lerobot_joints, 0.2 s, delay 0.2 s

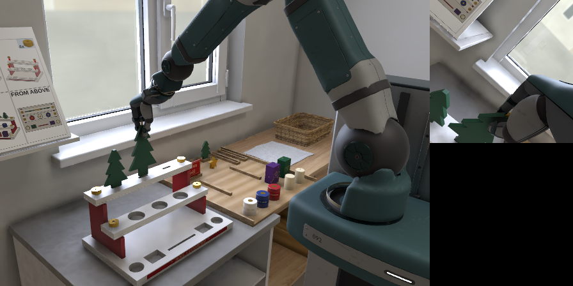R joints 89 27 105 7 1, 82 -603 1100, 1 -7 -100, 0 -100 7, 0, tips 15 36 124, 16 54 126, 6 45 63. Torso joints 740. Base. Camera 668 202 1439, -69 -63 -35, -68 73 3
{"j1.pos": 89.4, "j2.pos": 26.8, "j3.pos": 105.2, "j4.pos": 6.8, "j5.pos": 0.8, "grip.pos": 0, "thumb_x.pos": 15.5, "thumb_y.pos": 35.9, "thumb_z.pos": 123.8, "index_x.pos": 16.3, "index_y.pos": 53.7, "index_z.pos": 125.6, "middle_x.pos": 6.5, "middle_y.pos": 44.7, "middle_z.pos": 62.5, "t1.pos": 739.8, "forward.pos": 0.0, "left.pos": 0.0, "turn_left.pos": 0.0}

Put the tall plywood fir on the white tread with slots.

{"j1.pos": 89.4, "j2.pos": 27.4, "j3.pos": 105.8, "j4.pos": 5.2, "j5.pos": 0.9, "grip.pos": 1, "thumb_x.pos": 16.4, "thumb_y.pos": 46.1, "thumb_z.pos": 121.1, "index_x.pos": 17.6, "index_y.pos": 43.3, "index_z.pos": 121.7, "middle_x.pos": 6.5, "middle_y.pos": 44.7, "middle_z.pos": 62.4, "t1.pos": 739.8, "forward.pos": 0.1, "left.pos": 0.0, "turn_left.pos": 0.0}
